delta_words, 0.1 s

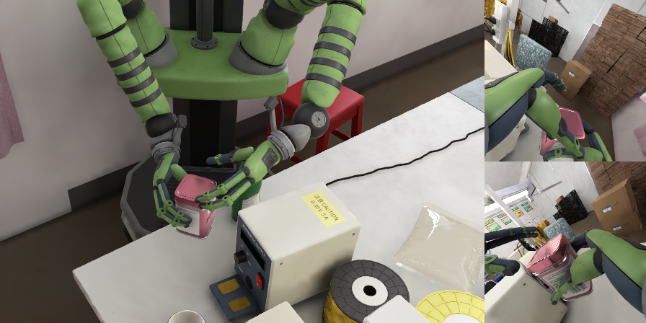R -46 886 852, 72 36 -59, -60 -11 -79, 79, tips 14 -6 145, 23 87 144, 6 88 144. L -29 789 842, -87 49 2, 8 9 99, 118, tips 15 27 141, 23 -110 144, 6 -110 144. Camera 1795, 4 66 75, 100 -5 0

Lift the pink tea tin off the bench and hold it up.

R right 0 close 15t502521503i499480497m500489498 L left 8 down 12 away 4 close 3t500496502i500505500m500505500
